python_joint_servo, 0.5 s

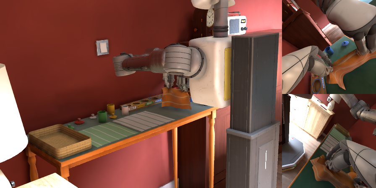R joints 30 70 -25 136 100 -71 -28, 446 -228 137, -1 0 -100, 0 100 0, 0, tips 19 50 132, 25 63 134, 5 54 134, -12 56 131. L joints 82 14 -69 84 85 -56 -7, 588 -227 138, 0 0 -100, 0 100 0, 0, tips 18 -48 133, 24 -62 134, 3 -50 134, -11 -52 131. Torso joints 691. Base. Camera -802 1226 596, 73 -64 -24, -67 -74 -4
right.servo_j([0.525, 1.228, -0.433, 2.373, 1.745, -1.241, -0.489])
right.gripper.move(0.000)
right.move_thumb(0.019, 0.050, 0.132)
right.move_index(0.025, 0.063, 0.134)
right.move_middle(0.005, 0.054, 0.134)
right.move_ring(-0.012, 0.056, 0.131)
left.servo_j([1.424, 0.253, -1.213, 1.472, 1.488, -0.973, -0.129])
left.gripper.move(0.000)
left.move_thumb(0.018, -0.048, 0.133)
left.move_index(0.024, -0.062, 0.134)
left.move_middle(0.003, -0.050, 0.134)
left.move_ring(-0.011, -0.052, 0.131)
torso.move(0.691)
base.move(0.000, 0.000, 0.000)

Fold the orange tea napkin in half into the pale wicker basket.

right.servo_j([0.528, 1.227, -0.432, 2.372, 1.747, -1.242, -0.487])
right.move_thumb(0.021, 0.078, 0.116)
right.move_index(0.023, 0.048, 0.128)
right.move_middle(0.005, 0.044, 0.129)
left.servo_j([1.425, 0.253, -1.213, 1.474, 1.485, -0.973, -0.125])
left.move_thumb(0.022, -0.080, 0.115)
left.move_index(0.022, -0.046, 0.128)
left.move_middle(0.005, -0.042, 0.129)
left.move_ring(-0.011, -0.053, 0.132)
